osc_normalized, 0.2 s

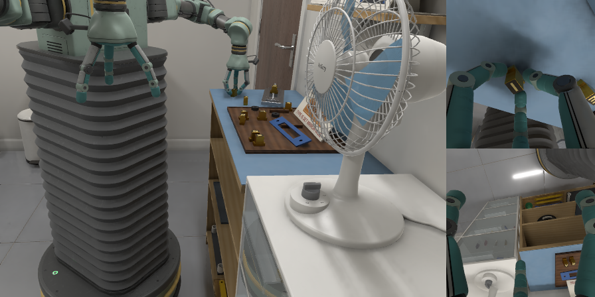R 384 -240 199, 0 0 -100, 0 100 0, 142, tips 0 -82 147, 71 41 147, -71 41 147. L 233 495 25, 0 0 -100, 99 12 0, 30, tips 0 12 147, 25 -14 147, -25 -15 147. Base. Camera 950 -710 391, -49 77 -41, 83 55 5

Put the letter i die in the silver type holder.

[0.000, 0.000, 0.000, 0.000, 0.000, 0.000, -1.00, 0.000, 0.000, 0.000, 0.000, 0.000, 0.000, 0.000, 0.000, 0.000, 0.000, 0.000, 0.000, 0.000, 0.000, 0.000, 0.81, 0.000, -0.052, -0.014, -0.053, 0.034, 0.003, 0.052, 0.031, 0.003, 0.000, 0.000, 0.000]
